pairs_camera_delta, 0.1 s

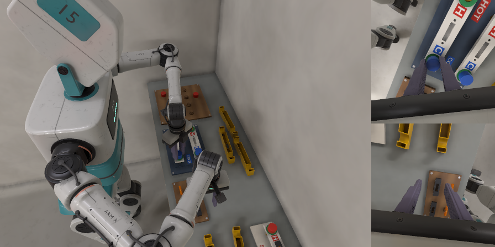R 72 288 940, 1 68 73, -98 17 -14, 53. L -30 134 1155, 2 69 73, 68 -54 50, 30. Base. Camera 991, -2 -68 -73

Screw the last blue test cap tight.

L: position x=+0 y=+0 z=+0 rotation rx=+0.4 ry=+19.5 rz=+20.8 grip=-30
